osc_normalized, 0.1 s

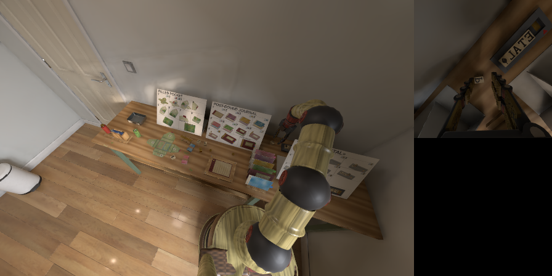R 664 -340 76, -1 0 -100, -89 -46 1, 45. Base. Camera 53 188 928, 58 1 -81, 1 -100 0

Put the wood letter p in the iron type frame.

[0.005, 0.023, -0.030, 0.002, -0.011, 0.028, 0.32, 0.000, 0.000, 0.000]
